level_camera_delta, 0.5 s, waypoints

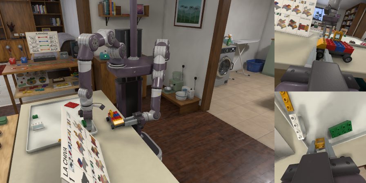R -286 628 882, 0 100 0, -24 0 97, 31. L -73 639 943, -89 -1 -46, -46 1 89, 27. Base. Camera 662, 0 41 91, 100 -1 0

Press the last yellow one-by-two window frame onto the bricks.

R532430520500500500469 L500501500500499499473 B500500500
